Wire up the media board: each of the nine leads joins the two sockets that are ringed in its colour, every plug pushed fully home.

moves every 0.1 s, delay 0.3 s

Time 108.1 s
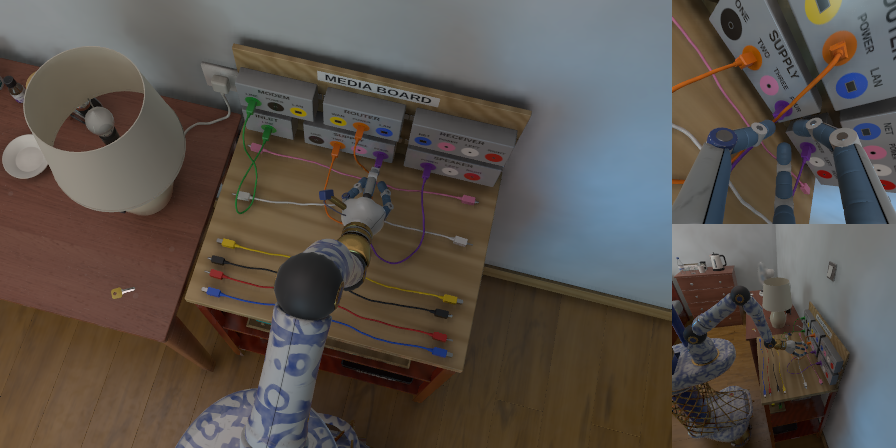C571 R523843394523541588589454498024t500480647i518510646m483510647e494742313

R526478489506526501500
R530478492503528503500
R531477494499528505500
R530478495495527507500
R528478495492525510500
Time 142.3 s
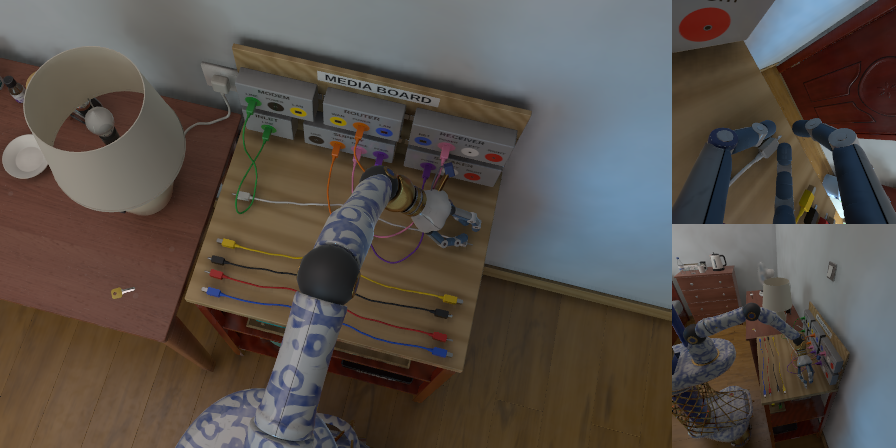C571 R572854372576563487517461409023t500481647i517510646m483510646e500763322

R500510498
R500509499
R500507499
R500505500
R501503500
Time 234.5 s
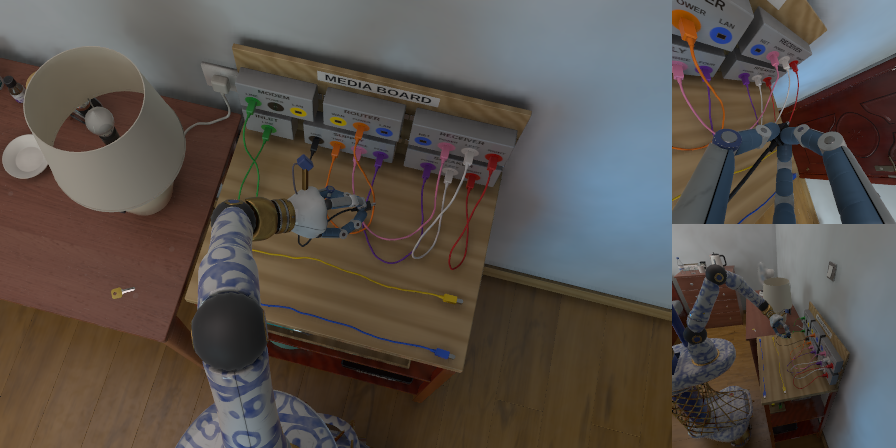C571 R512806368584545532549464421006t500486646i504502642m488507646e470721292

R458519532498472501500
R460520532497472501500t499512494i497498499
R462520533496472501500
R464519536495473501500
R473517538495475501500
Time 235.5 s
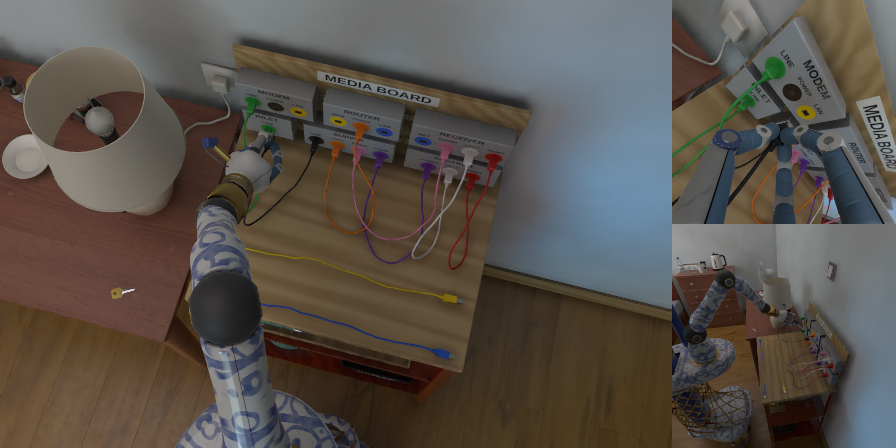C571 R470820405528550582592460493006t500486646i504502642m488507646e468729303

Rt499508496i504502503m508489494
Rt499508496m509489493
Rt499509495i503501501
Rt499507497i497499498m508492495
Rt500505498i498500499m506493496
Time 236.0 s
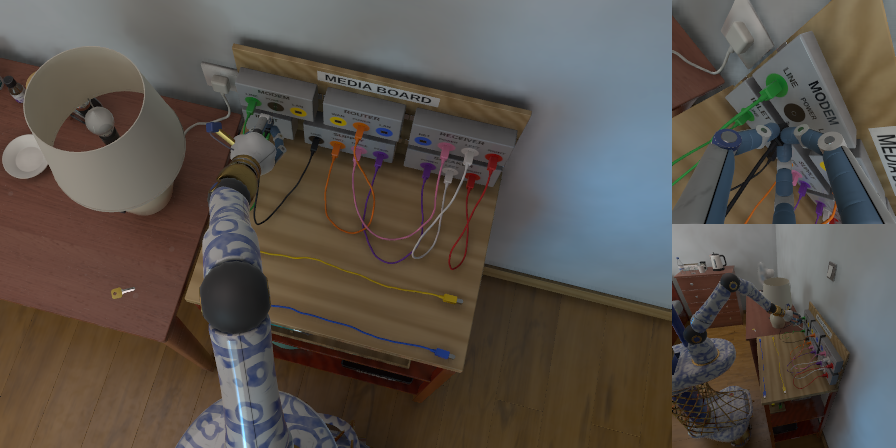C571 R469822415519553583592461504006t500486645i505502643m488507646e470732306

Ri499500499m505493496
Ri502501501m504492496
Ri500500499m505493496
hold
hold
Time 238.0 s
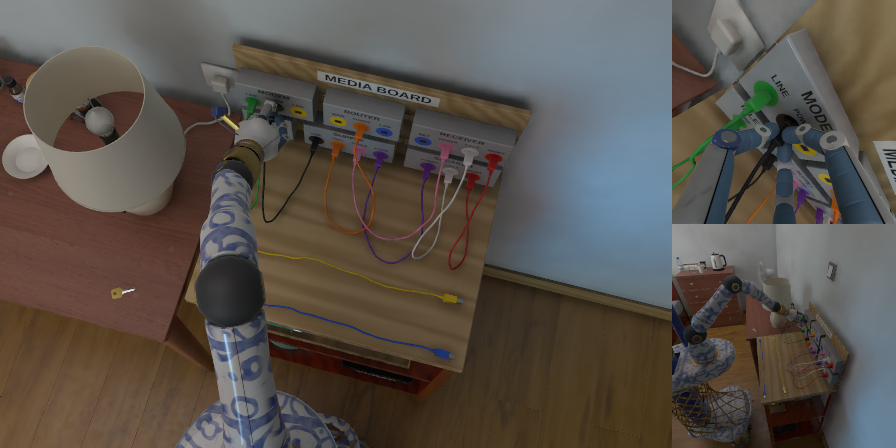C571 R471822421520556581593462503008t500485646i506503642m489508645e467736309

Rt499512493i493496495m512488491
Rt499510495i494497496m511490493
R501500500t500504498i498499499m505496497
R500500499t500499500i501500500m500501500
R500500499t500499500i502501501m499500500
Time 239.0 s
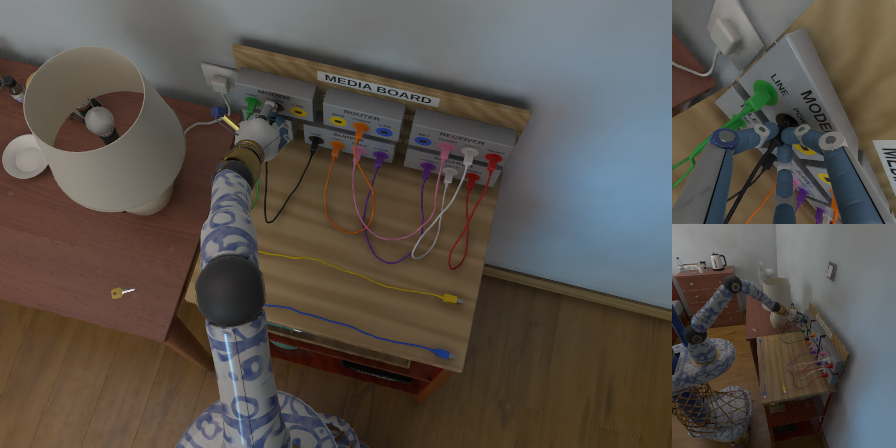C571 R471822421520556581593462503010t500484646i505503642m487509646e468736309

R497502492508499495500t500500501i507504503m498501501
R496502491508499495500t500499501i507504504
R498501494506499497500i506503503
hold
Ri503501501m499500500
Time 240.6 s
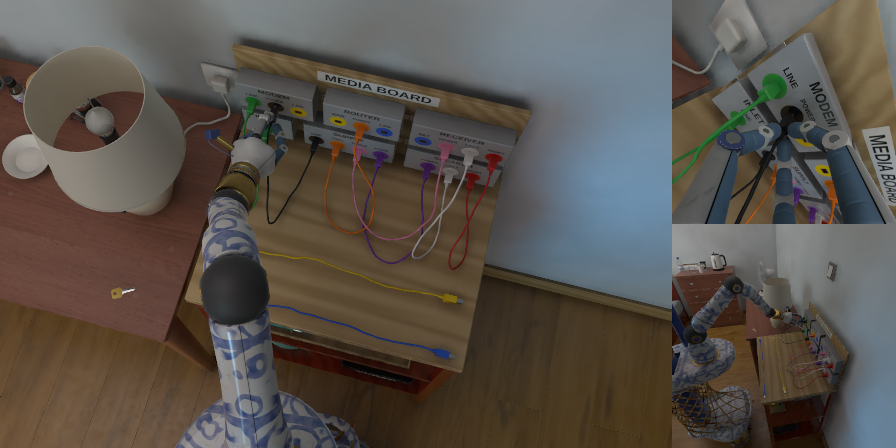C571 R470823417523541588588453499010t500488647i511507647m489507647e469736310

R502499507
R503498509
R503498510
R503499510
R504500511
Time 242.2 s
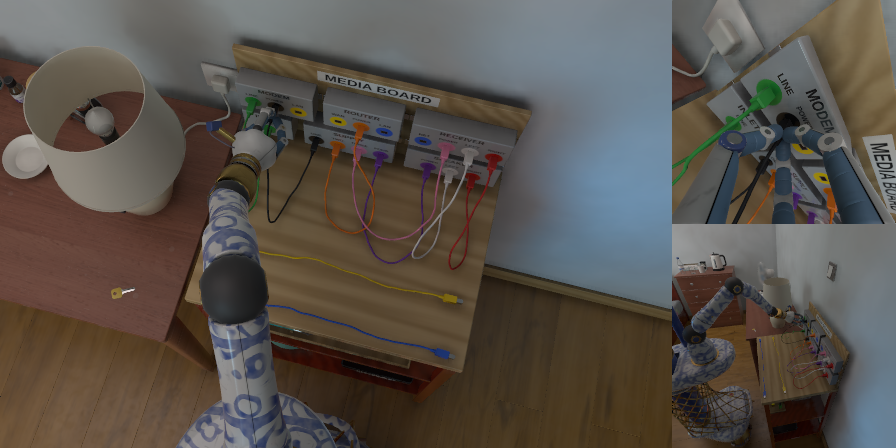C571 R471823420523543587589454499004t500490646i505504644m488506647e468738311

R500500495t500497500i502502500m497502500
R500498494t500495500i505503500m496503500
R499494493t500492500i508504501m496503500
R497490491t500494500i508504502
R496488488t500497501i506503502
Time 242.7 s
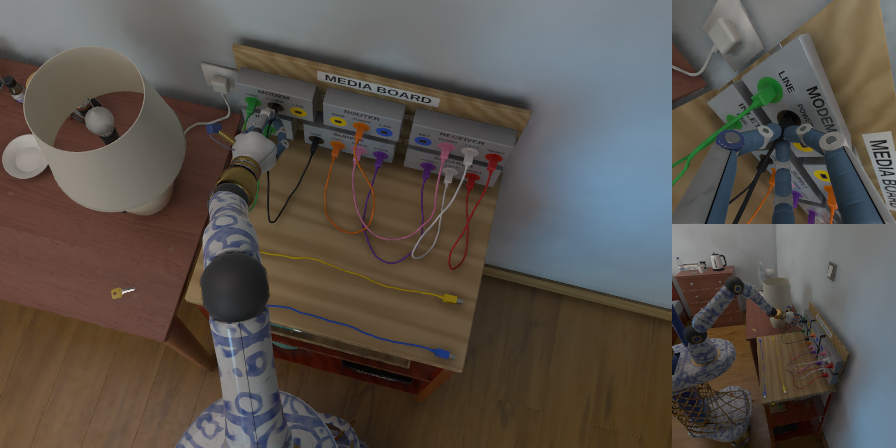C571 R471823419524542588589454498008t500488646i507505644m487506647e469737311

R496487485i504502502
R496489484m500501500
R495492483
R496495488i501500500
hold
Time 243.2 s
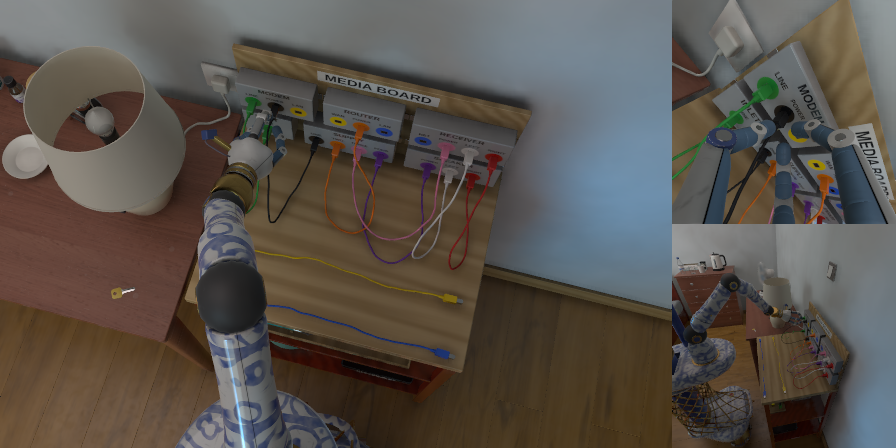C571 R469818413524541588589454498023t500480647i515510646m482509647e468732306

hold
hold
R498500489503491498500
R495501477506482497500
R494502470508476497500
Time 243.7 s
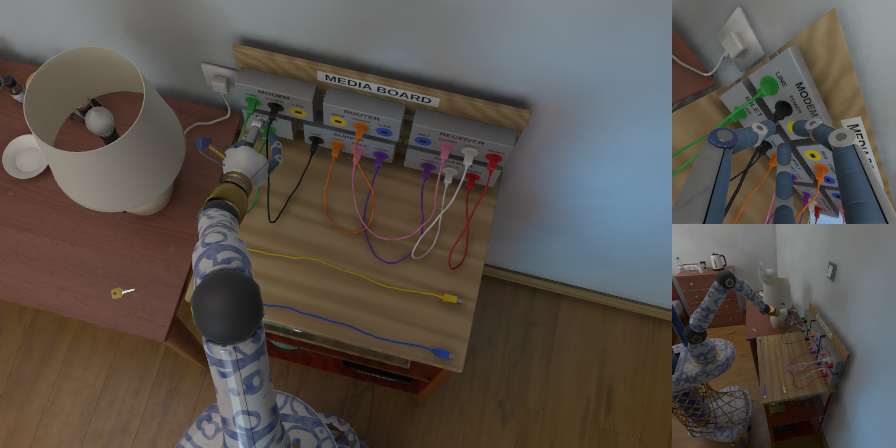C571 R468816408524542588589454498024t500480647i517510647m483510647e468729302

R492505470508473498500
R490507470506472499500
R491508470504471499500
R491509471502471499500
R490510471499471499500
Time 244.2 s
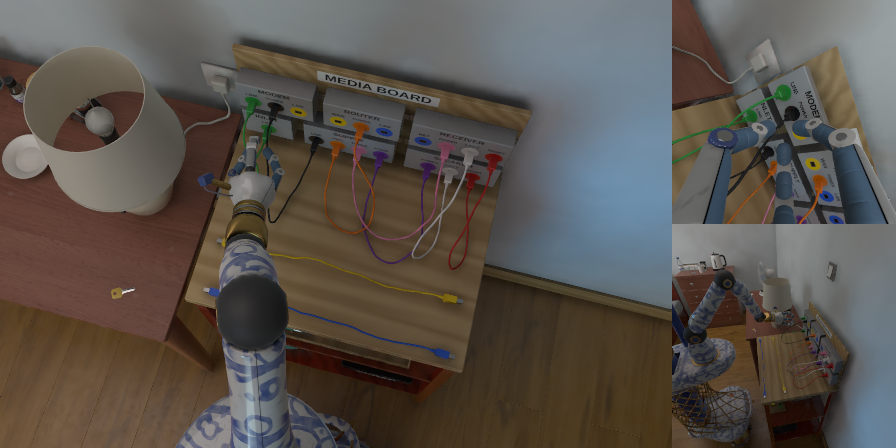C571 R465817398497532595584449520024t500480647i517510647m483510647e478726300

R489509472496471499500
R488508473494471497500
R487506476492472495500
R486503477491473493500
R485498479490474492500
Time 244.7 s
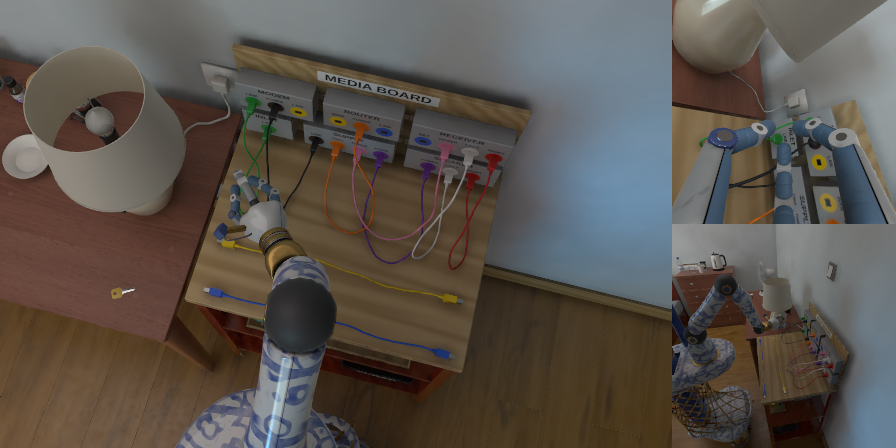C571 R459821384456530584566447553024t500480647i517510647m483510647e493727299

R485495481490475490500
R485498483490476489500
R486505485491478489500
R490518489494484491500
R494529493496490494500
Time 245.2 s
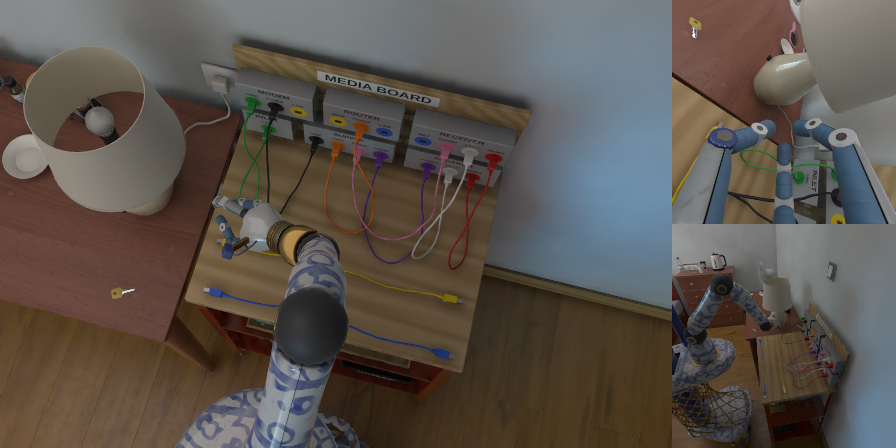C571 R449822369426549546522454586024t500480647i517510647m483510647e495724295

R497538497498495497500
R500543499
R500544500
R500540500
R500533499
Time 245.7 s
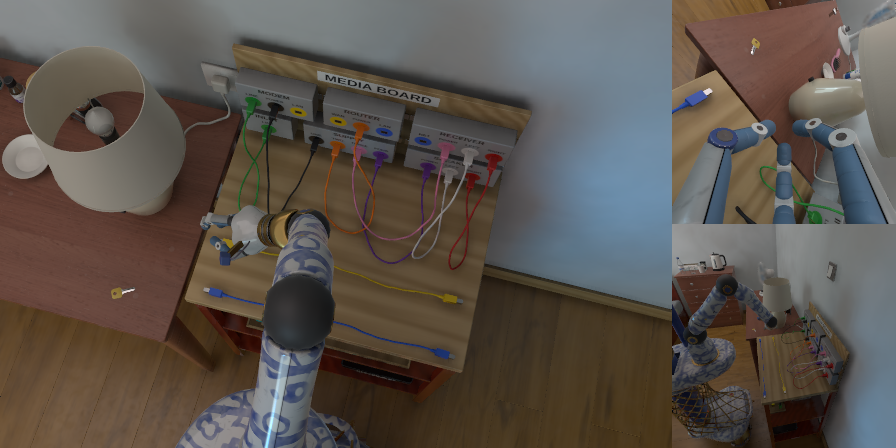C571 R445834363425563521494462592024t500480647i517510647m483510647e491729302

R501524499
R501513500
hold
hold
hold
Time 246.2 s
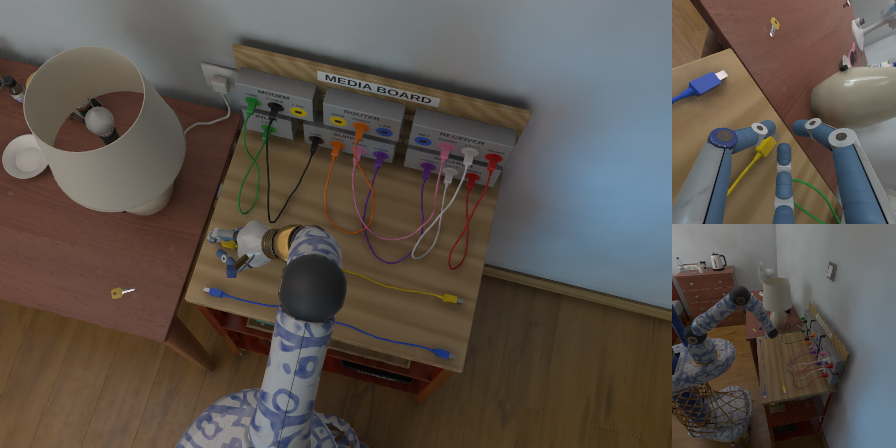C571 R445853363425563521494462592024t500480647i517510647m483510647e495742312

hold
R506504505500499500500
R511508509
R509510508500499500500
R503510504
R500509502
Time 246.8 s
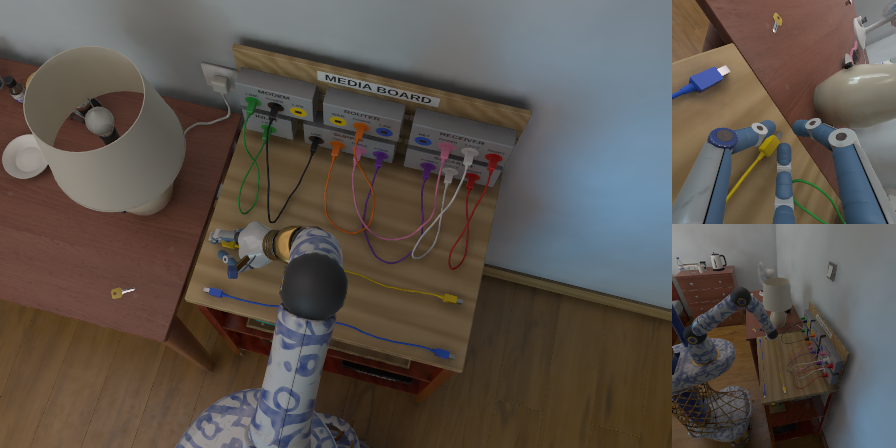C571 R446854364425563521493461592024t500480647i517510647m483510647e496744313

R499509501
R499507501
R500505500
hold
hold
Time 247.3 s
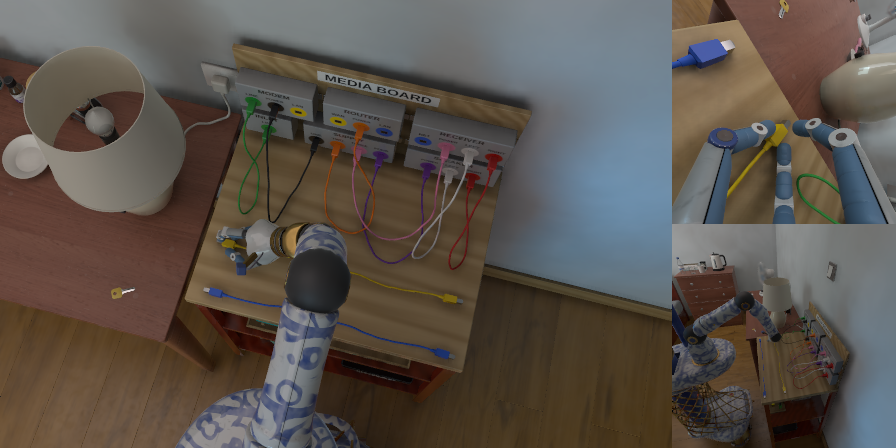C571 R448860366425563520492462592024t500480647i517510647m483510647e497749316

Rt500499500
hold
Rt500503500i498499500m502498500
R500501500t500505500i496497500m504497500
Rm504497500
Rt500503499i495497498m505497498
Rt500507497i491495495m509495495
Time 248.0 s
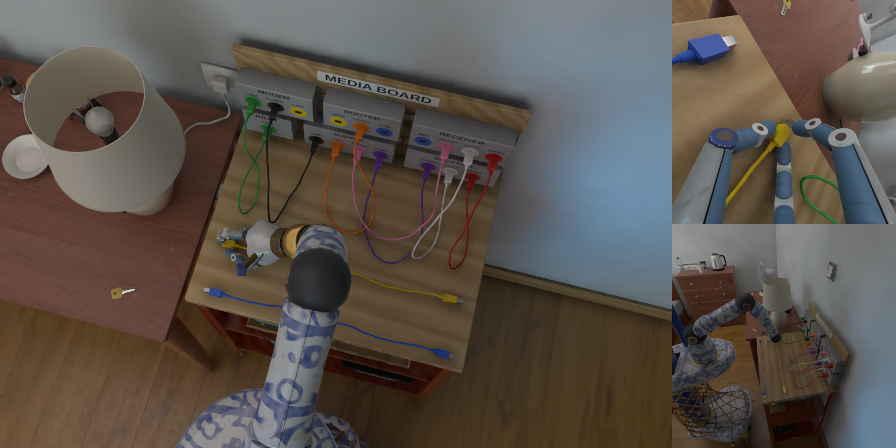C571 R448861366425563520492461592022t500482647i516510647m483509647e497750317

Rt500505497i494497496m507496496
Rt500506498i495498498m506495497
R500500500t500505498m505494497
Rm505493497
hold
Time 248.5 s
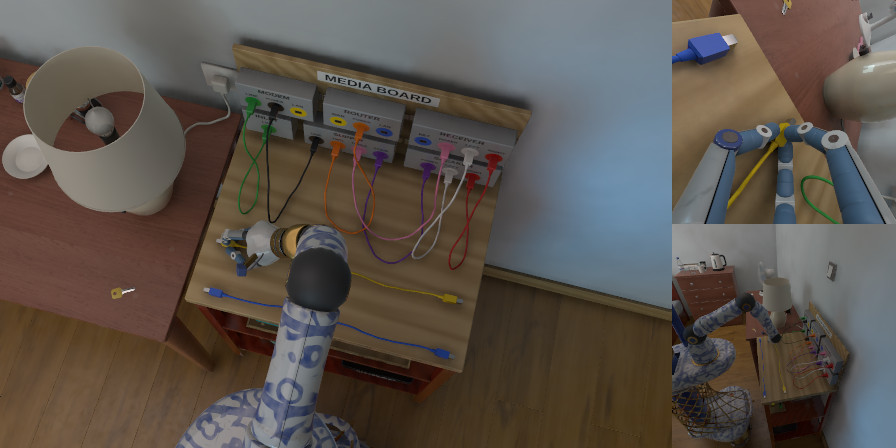C571 R448861367425563520492461592009t500486646i508504643m488509646e497750317

R500500500
hold
Rt500504498i501500500m504493497
R500498500
R500490500t500505498
R500479500
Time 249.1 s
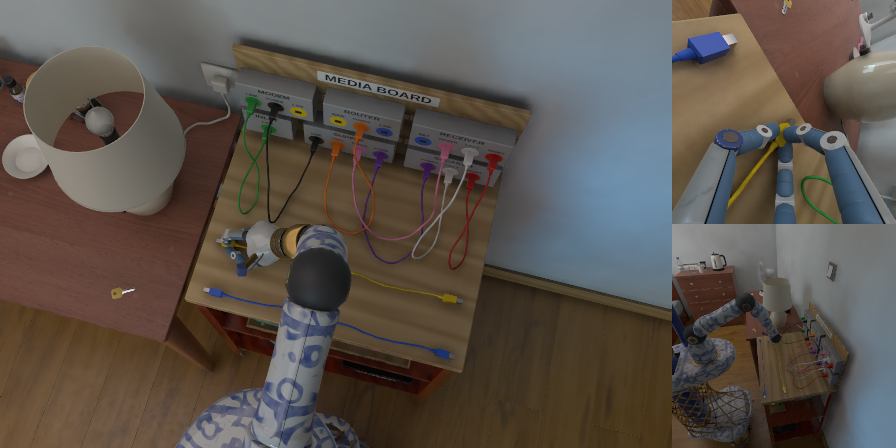C571 R448862367425563520492461592008t500486646i506504643m488509646e497750317

R500467500i499500500
R500458500
R500453499t500506497i499499500m505493497e493468477
R500451500t500508496i497498498m507491495e493469475
R502453500501501499500t500509496i496497498m509490495e493471474
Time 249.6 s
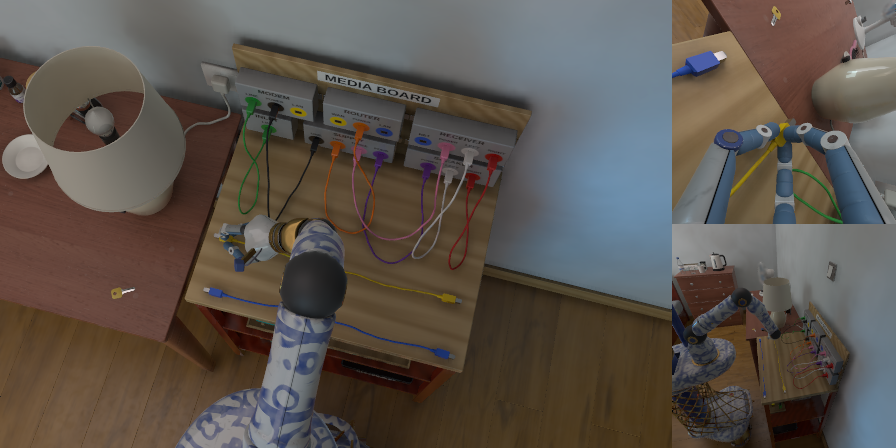C571 R448851367425563520493461592009t500486646i507504643m488508646e495744313

R504457501503502499500t500510495i495497497m511489493
R510468503508506498500t500511494i495497496m512488492
R517479505512510496500t500512494i494497496m514487491
R521489505516514494500
R523496504519516492500i496497498
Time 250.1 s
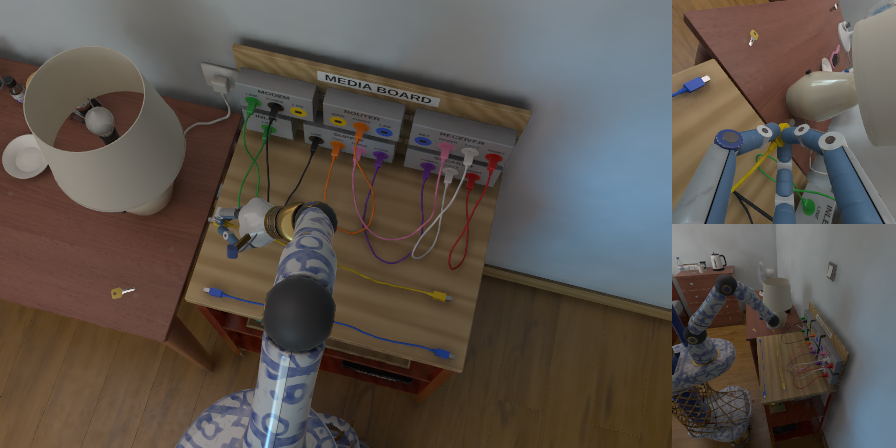C571 R449827367427563525495458591006t500487646i504503642m488508646e491727300

R524500504519516490500i496498498m514487490
R522501503518516488500
R521502504517516487500
R520502504517516486500
R520501506516517484500
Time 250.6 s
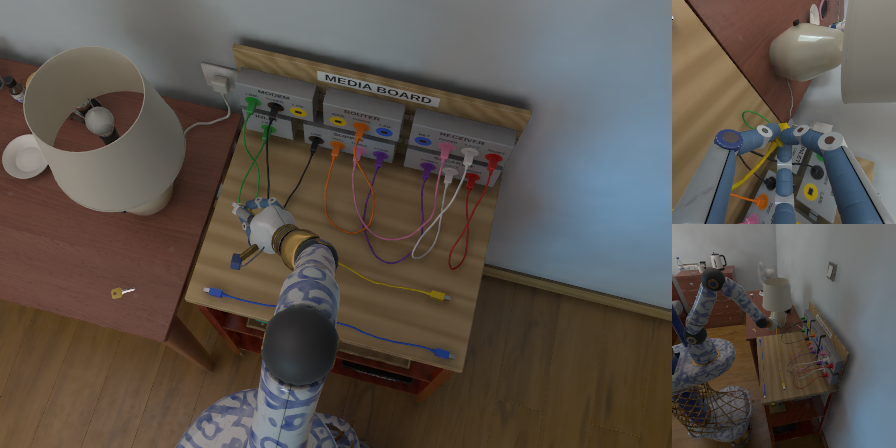C571 R461823371446559561508432573005t500487646i503502641m488508646e492719288

R520501507515518483500m513486490
R519501508514518483500
R519500509513518482500
R519500511511518481500
R519499513510518481500
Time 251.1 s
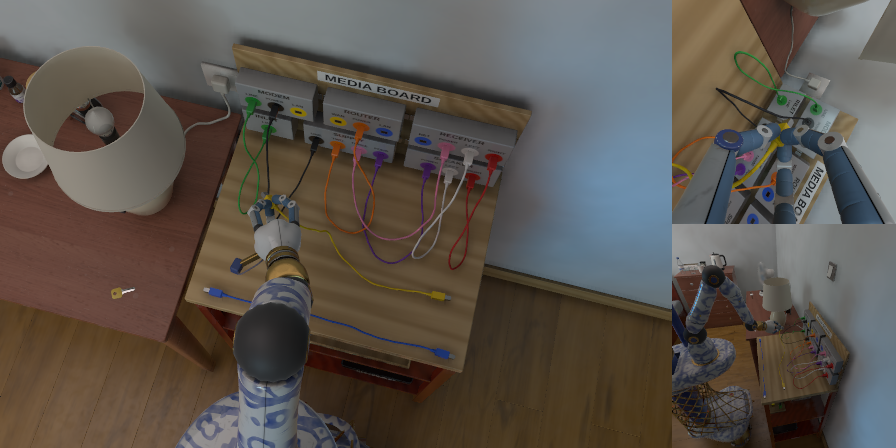C571 R473824374483547587505413548005t500487646i503502641m488508646e484718289

R518498516509519481500
R518498519509520481500t500513493i497499498m513485489
R517499523508520482500
R517501527507521482500
R516504530506521483500
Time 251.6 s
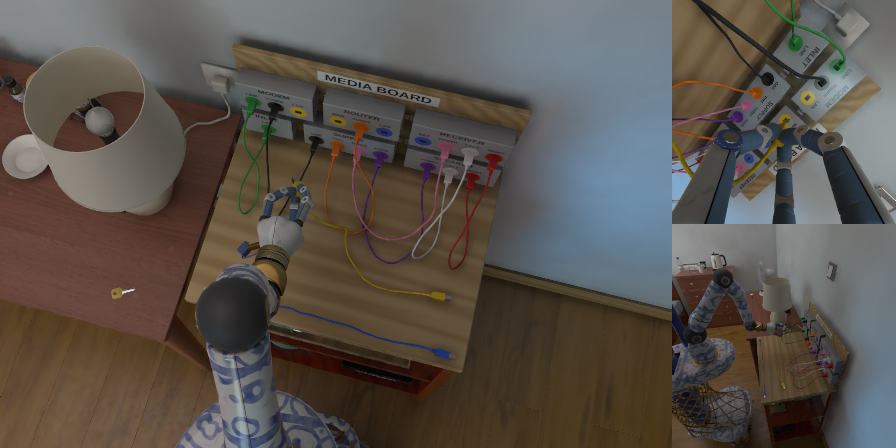C571 R485823380526529592487407533005t500487646i503502641m488508646e470726299

R514506533505521484500i498499499m513485490
R512507535504519487500
R510507535504515490500
R508504530503509494500
R505501523502504497500
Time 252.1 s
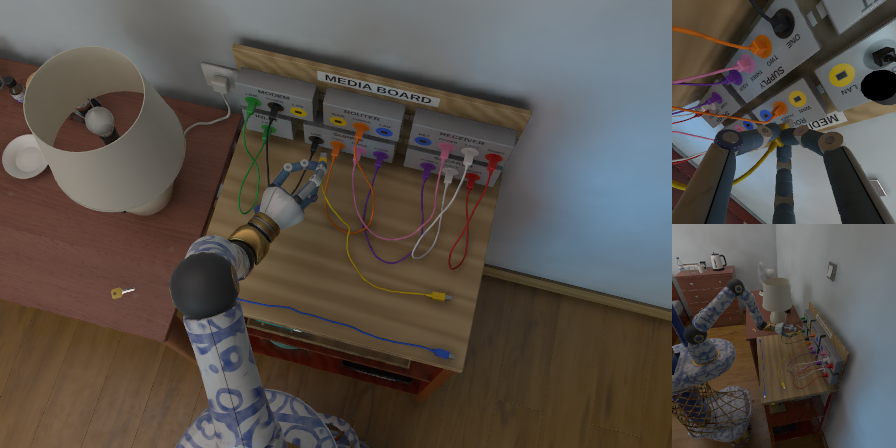C571 R495824395563507577470410533005t500487646i503502641m487507646e457743313

R502499513
hold
Ri499499500m513484489
hold
hold
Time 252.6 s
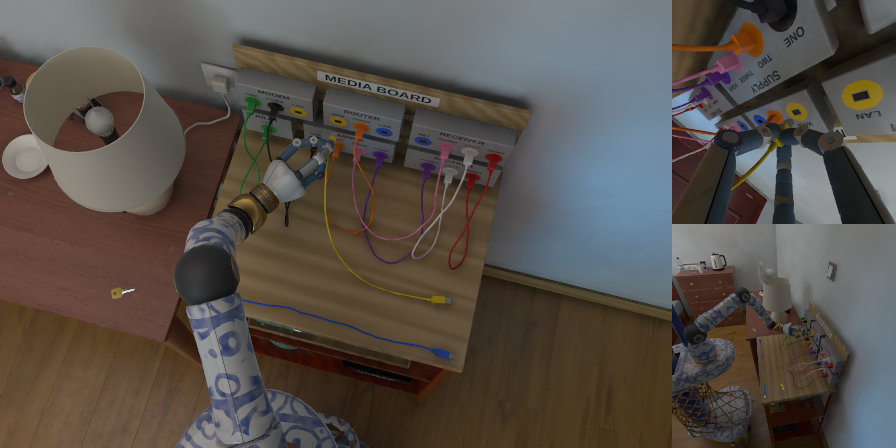C571 R498826407573499569467412534005t500487646i503502641m487507646e455758320

hold
R501499503499500499500t500509495i504503502m509488493
R503498506498500499500
R503498508497500499500t500510495i503502502
R503497508497500499500t500507497i501500500m506493496
R502498508
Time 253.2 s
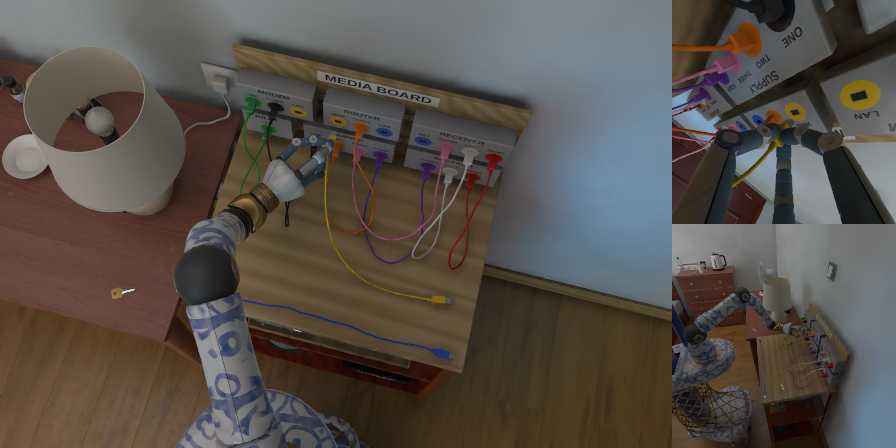C571 R498825407572499569466412534006t500486646i504502642m487507646e455758320

R502499508
R502500507
R502500505
R502500505
R502500505t500508496i498499499m508492495
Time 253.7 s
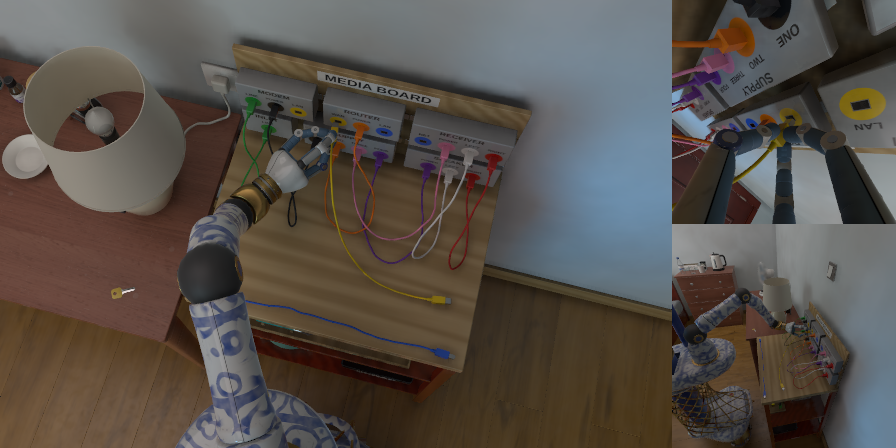C571 R500825411572500569465414537009t500486646i507504643m487508646e456758321

R502500504t500509496i496498499m510491494
Rt500510495i495497498m511490493
Rt500511494i495497497m513489491
Rt500512494i494497496m514487491
Rt499513493i493496495m515487490
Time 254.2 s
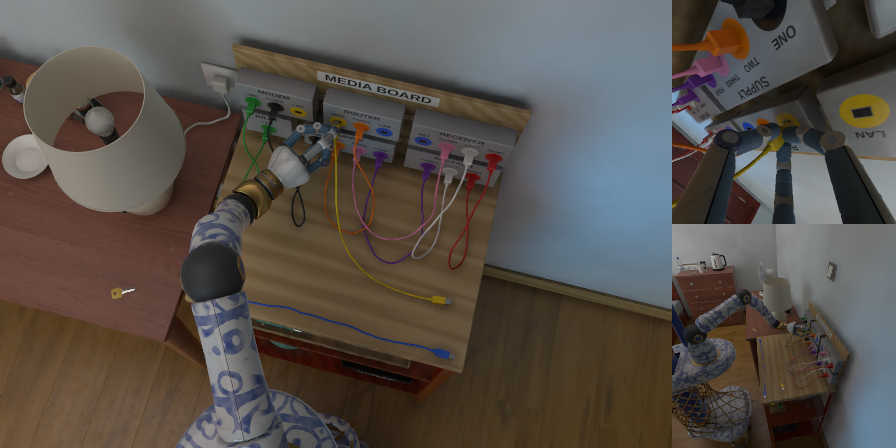C571 R501825413572501569465414537007t500486646i505503642m487508646e457760322

Rm514487490
Ri496498497
hold
hold
hold
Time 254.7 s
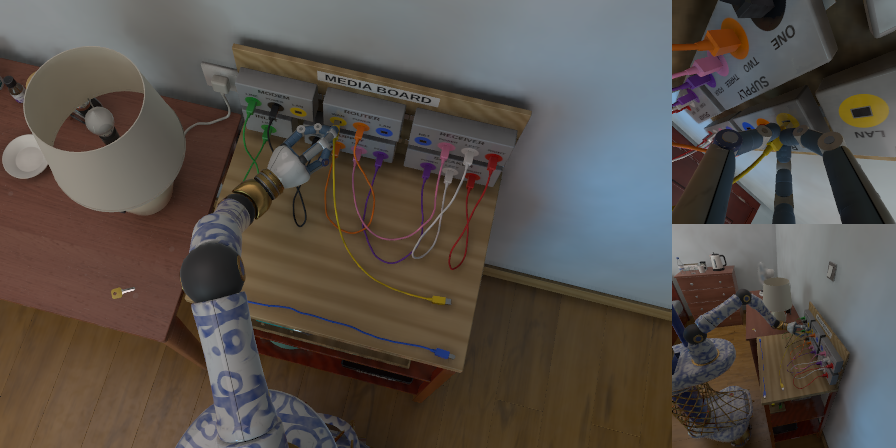C571 R501825413572501569465414537005t500487646i503501640m487507646e457760322

Rt499513493i498499499
hold
R500499499
R499499497
R499500495
R498500493
R498500493t499513493i498499500m515486490
R498499494
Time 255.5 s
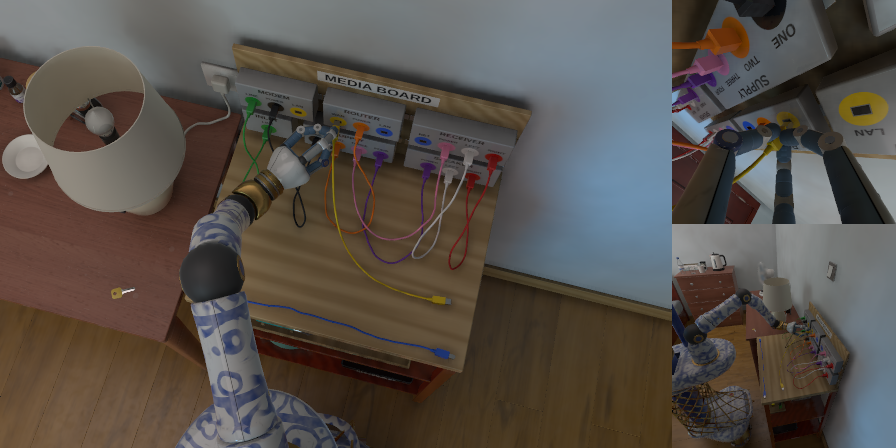C571 R500825413572501569465414537005t500487646i503501640m487507646e457759321

R499500495
R499500497
R499500498
hold
hold
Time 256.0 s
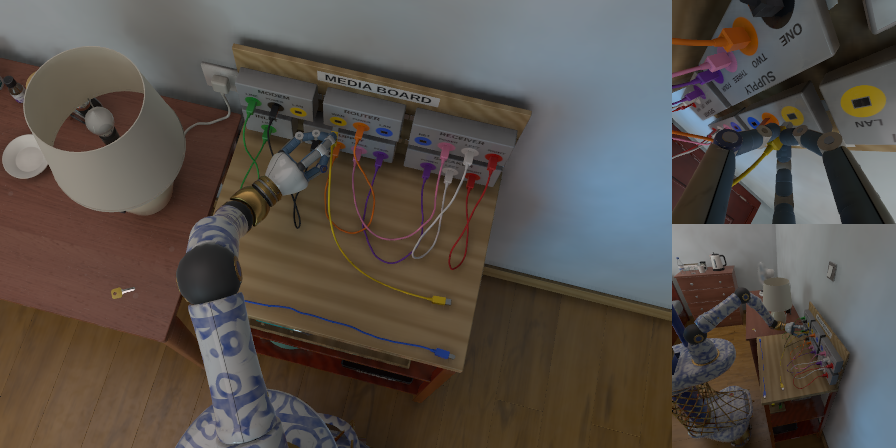C571 R500825410572501569465414537005t500486646i503502641m487507646e456758320

hold
R502500504497502499500
R503501507495504498500
R502501509496503499500
R502500508t499513493i499499499m514485489
R502500506
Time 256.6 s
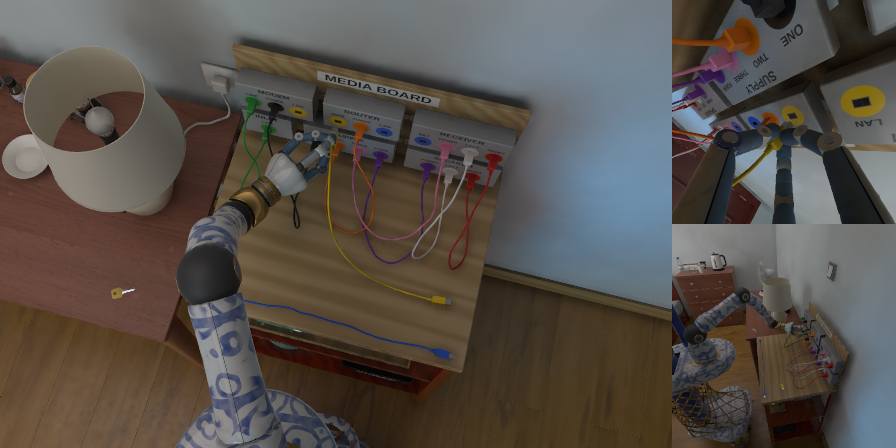C571 R499825409573501569465414537005t500486646i503502641m487507646e456758320

R502500506
R502500505
R502500505t499511495i502501502m511487492
Rt499512494i501500501m513487490
R501500503t499513493i500499500m514486489
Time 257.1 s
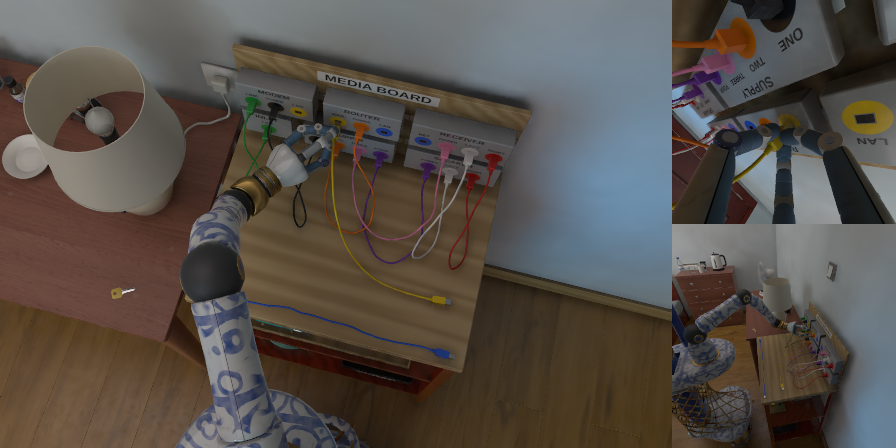C571 R501825414575503566466416542005t500486646i503502641m487507646e457760322

Rt499513493i494497495m515488490
R501500502500500500500t499513493i497499497m514487490
hold
R502500504t499513493i499499500
R502500506
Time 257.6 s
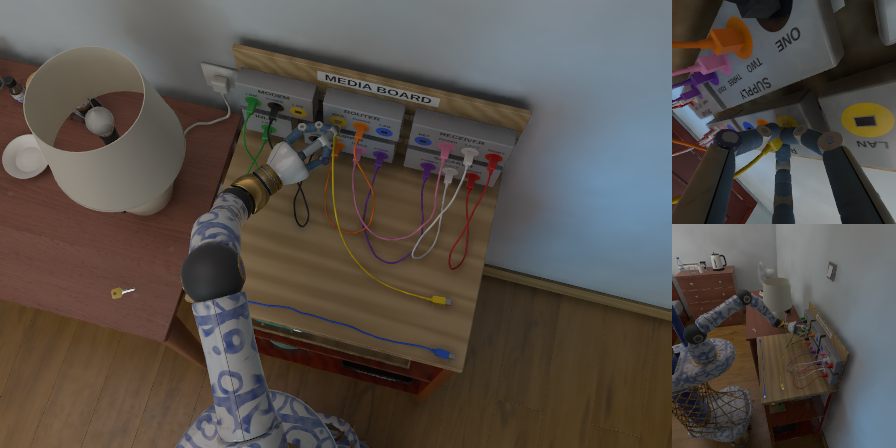C571 R501825414575503566466416542005t500486646i503501640m487506645e457761322

R503500507
R503500507
R503500506
R503500507
Rt499514493m515489491
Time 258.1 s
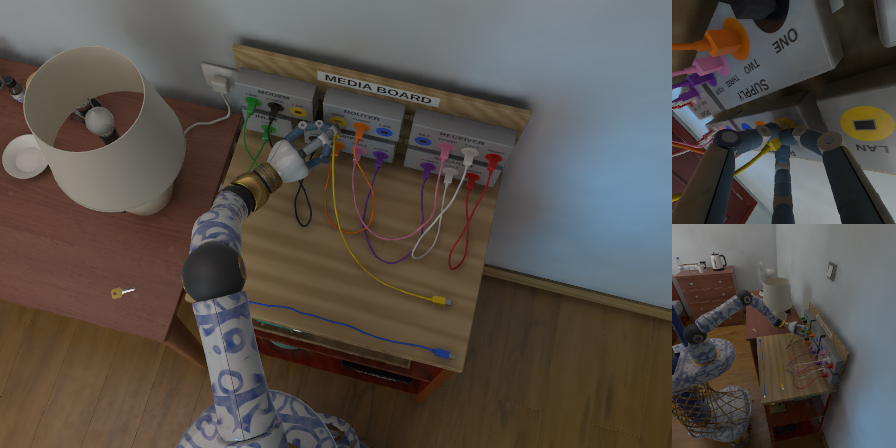C571 R501825415575503566466416543005t500486646i503501640m486506645e457762322

hold
hold
R502500502t499507497m508495496
R500500499t500499500m500499500
R500500499i501500500m499500500
Rt500498500i502501500m499500500
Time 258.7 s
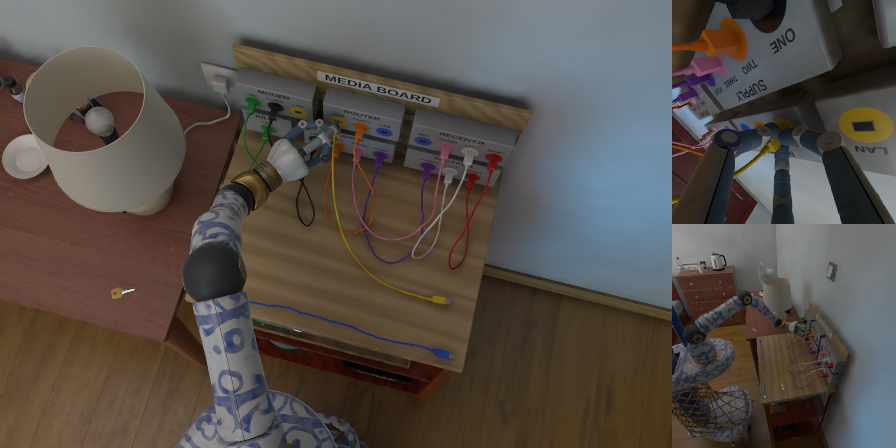C571 R501825416575503566466416543006t500485646i503500640m486505645e457762322

R500500497500498500500i503502500m499500499
R500500494501496500500t500498499i503502500m498500499
R499499492502495500500
R499498491502494500500t500499500
R499499491502494501500m500500501
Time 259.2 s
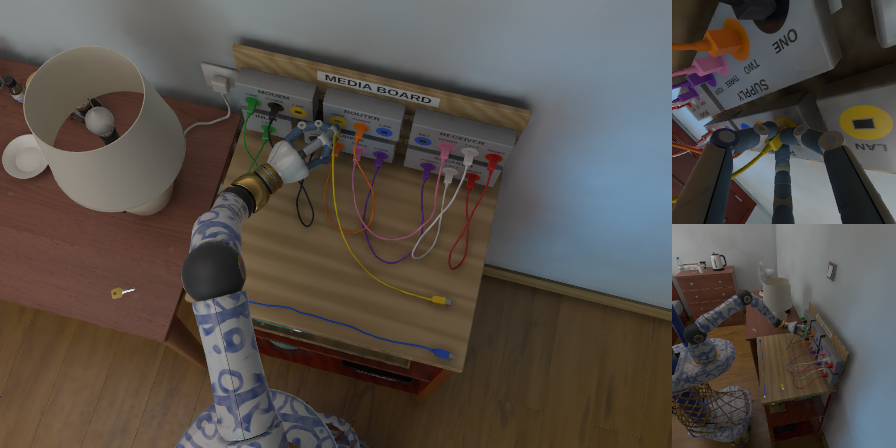C571 R501825415574503567465416542010t500483646i504502640m484507645e457761322

R499499491502494501500m501499500
R500499491501494500500i505503502m501501501
R500499491501494500500t500499500i508505504m500502501
Ri509506505m500503501
R500500498t500499501i507505504
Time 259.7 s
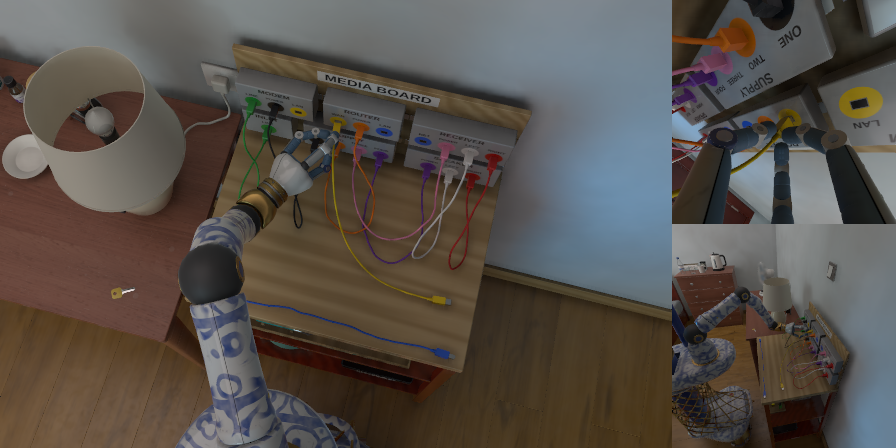C571 R500825411567501574462414535013t500482646i506502640m483506645e457756320

hold
hold
R502500500t500503500i499500501m501500501
R503501500501499500500t500506500i497498501m503499501
hold
R501501500t500506500i496497500m505497500
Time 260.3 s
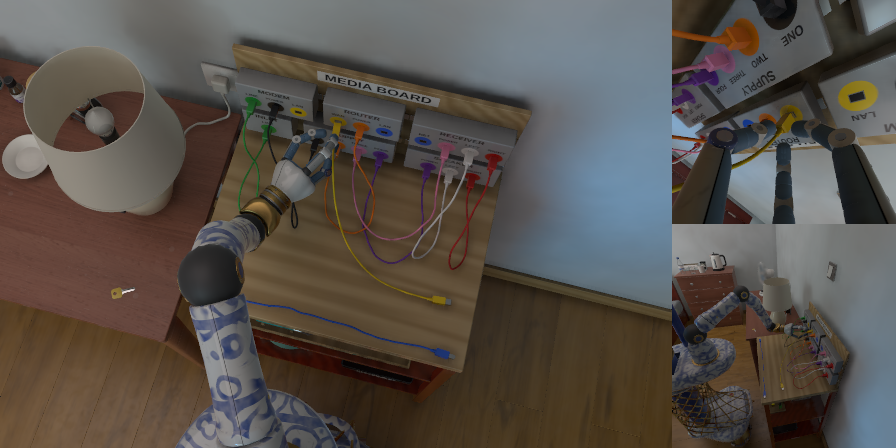C571 R500825409563500578460414532022t500480647i516509646m483509646e457754319

Rt500505500i495497500m505497500
R501500502i495497500m505497500
R501499504t500503498i496498498m504498498
R500499506t500505497i494497496m506496496
R500498507t500507497i494497496m507496496
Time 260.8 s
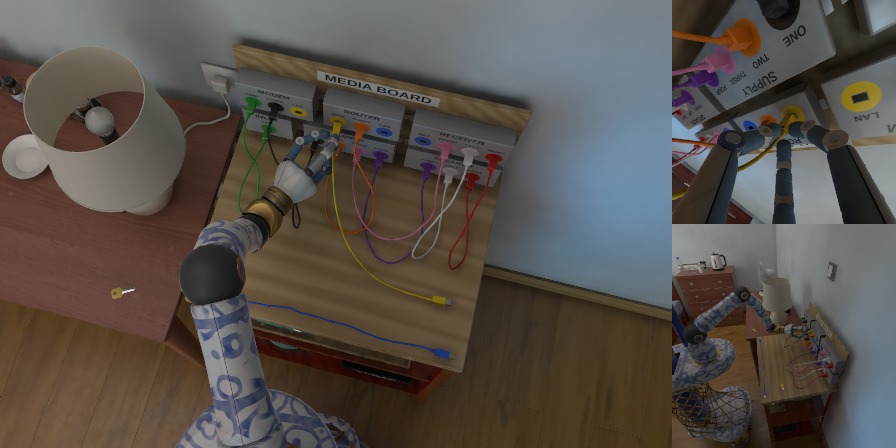C571 R501825409562500578460414531011t500488647i512507647m488507647e458755320

R500498508
R501499510i496498499m508496497
R502500512
R503499513i497498499m508495496
R505499514
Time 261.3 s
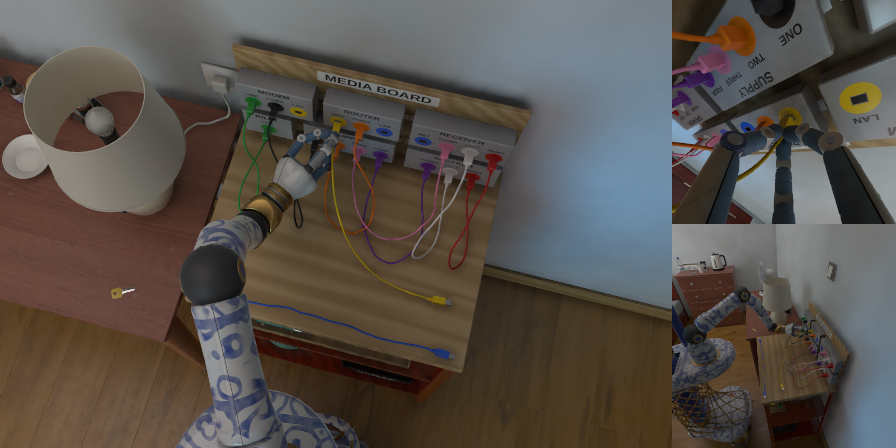C571 R501825410563500578460414532004t500490646i506503644m489505646e458756320

R506499516
R506499515
hold
hold
hold
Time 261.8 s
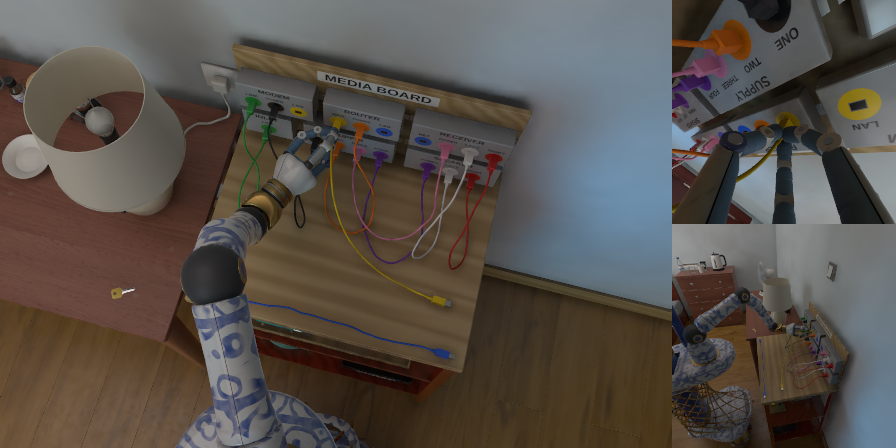C571 R501825412563500578460414532003t500490646i505503644m489506647e458757321

hold
R504499509t500506498m507496497
R503499504t500502499i499500500m502499499
R502498500t500499500i501500500m499500500
R501498497t500498500i501501500m498501500
R499499495t500498500i502501500m498501500
R497499495t500498500i502501500m497502500
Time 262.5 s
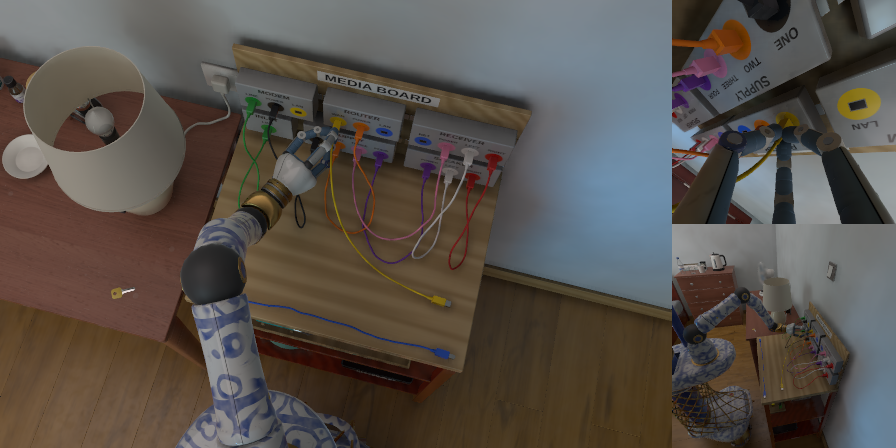C571 R501825412563500578460414532004t500489646i505503644m489506647e458756320

R492500494t500494500i506504500m495503500
R487500493t500494500i508505501
R485499490i508505502
R485500488i506503502
R486500486
